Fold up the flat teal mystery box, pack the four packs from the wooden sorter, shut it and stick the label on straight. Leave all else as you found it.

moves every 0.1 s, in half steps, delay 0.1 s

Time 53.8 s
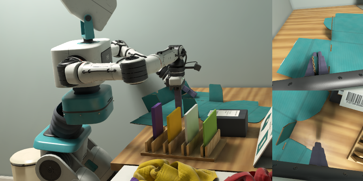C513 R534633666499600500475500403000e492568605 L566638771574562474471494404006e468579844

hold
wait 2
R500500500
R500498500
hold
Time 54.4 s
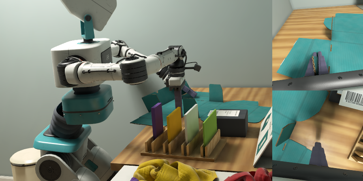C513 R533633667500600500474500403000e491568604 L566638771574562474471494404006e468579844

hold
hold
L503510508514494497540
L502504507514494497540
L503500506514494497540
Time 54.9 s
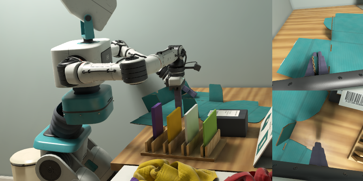C513 R533632667500600500474500403000e491568604 L566638771574562474471494404006e468579844

L502496504513496498540
L493488499516504506540
L480480487515514519540
L478478480515520525540
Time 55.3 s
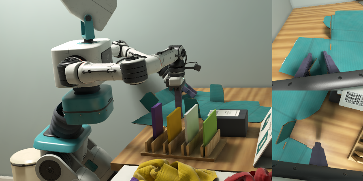C513 R534632667500600500474500403000e491568604 L565637771571566477470499405046e469579844

R500494500 L482484475513522528540
R499456501 L494496471514522532540
R495418506500496500500 L506504467518522533540e587530458
R480418528501480501500 L507514469518520533540e588524451
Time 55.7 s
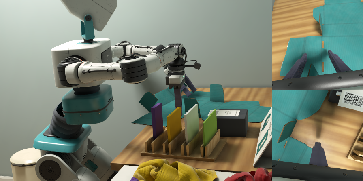C513 R533628667500600500474500403000e491566605 L561633766551582475455500411086e478582840

R466438553503464500500 L505522474517516529540e577520448
R456462566503454500500 L504534487512510519527e548514465
R452478570504450501500 L501540496508504510500
R452484570504450501500 L500524500
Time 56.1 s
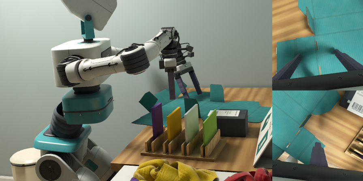C513 R527614677500600502498502400000e494559609 L562638760530593480444500417126e494586830

R452484570506450500500 L500516503501496501500
R454488569506450500500 L502516515501488501500
R456490568504450501500 L504516528500480500500
R461494567504450501500 L505516539501474501500
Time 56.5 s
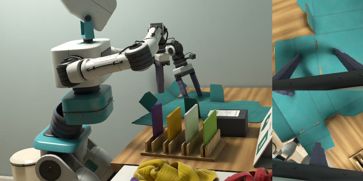C513 R516610692500600505536505407000e498558618 L563639761529594481445500416128e494587830

R463496564504450501500e516496545 L505516542501472501500
R466500558504450501500 L505516542501472501500
R469502558506450500500 L502516542501472501500
R469504558506450500500 L505516542501472501500
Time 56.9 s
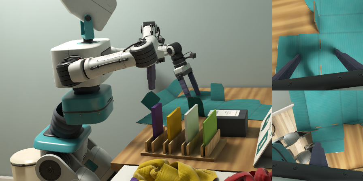C513 R507609706497600507569507428000e502558628 L564639767532594486460500408128e492586832

R469504558506450500500 L503516541501474501500
R469504558504450501500 L501516528501482501500
R471504555503454500500 L499516516
R483502533503472500500
